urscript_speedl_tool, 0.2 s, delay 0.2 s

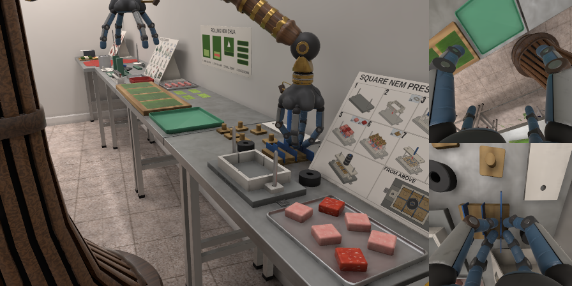R 249 378 1058, -2 100 0, 91 1 -41, 23, tips 0 -21 179, 21 0 179, 0 21 179, -21 0 179. L -319 99 1430, 0 100 0, 63 0 -77, 195, tips 0 110 179, 110 0 179, 0 -110 179, -110 0 179. Base. Camera 424, -1 34 94, 100 2 0

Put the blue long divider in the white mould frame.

speedl(in_tool([0.000, 0.000, 0.000, 0.00, 0.00, 0.00]), a=5) # right
rq_move(245) # right
set_thumb([0.000, 0.019, 0.001]) # right
set_index([-0.023, 0.000, 0.001]) # right
set_middle([0.000, -0.019, 0.001]) # right
set_ring([0.023, 0.000, 0.001]) # right
speedl(in_tool([0.000, 0.000, 0.000, 0.00, 0.00, 0.00]), a=5) # left
rq_move(0) # left
set_thumb([0.000, 0.000, 0.000]) # left
set_index([0.000, 0.000, 0.000]) # left
set_middle([0.000, 0.000, 0.000]) # left
set_ring([0.000, 0.000, 0.000]) # left
set_base([0.000, 0.000, 0.00])
